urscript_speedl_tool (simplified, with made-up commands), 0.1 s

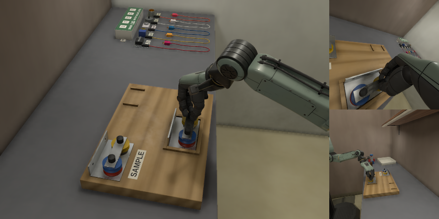R 93 544 674, 0 100 0, -45 0 89, 7, tips 19 42 148, 31 67 149, 8 69 149, -13 52 68. Base. Camera 633, 2 62 78, 100 -3 0

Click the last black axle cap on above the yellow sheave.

speedl(in_tool([0.000, 0.000, 0.000, 0.00, 0.00, 0.00]), a=5)
rq_move(255)
set_thumb([0.004, 0.018, -0.011])
set_index([0.000, 0.000, 0.000])
set_middle([-0.003, -0.013, -0.007])
set_ring([0.000, 0.000, 0.000])
set_base([0.000, 0.000, 0.00])
